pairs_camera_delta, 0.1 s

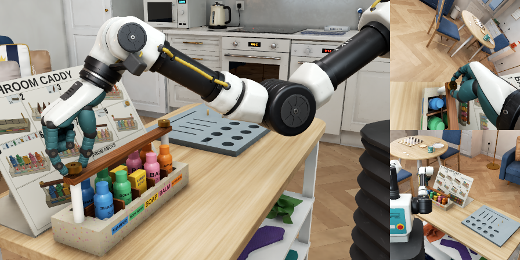R -204 56 677, 2 95 32, -85 18 -50, 8, tips 10 32 124, 22 66 125, 7 45 70, -10 41 62, -22 41 56. Base. Camera 429, -1 -95 -32

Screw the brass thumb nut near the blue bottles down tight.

position x=+1 y=+0 z=+0 rotation rx=+0.1 ry=+0.0 rz=+0.0 grip=-8 thumb thumb_x=+9 thumb_y=+12 thumb_z=-4 index index_x=-4 index_y=-13 index_z=-4 middle middle_x=+0 middle_y=+0 middle_z=-1 ring ring_x=+0 ring_y=+0 ring_z=+0 little little_x=+0 little_y=+0 little_z=+0 | base forward=+0 left=+0 turn_left=+0.0
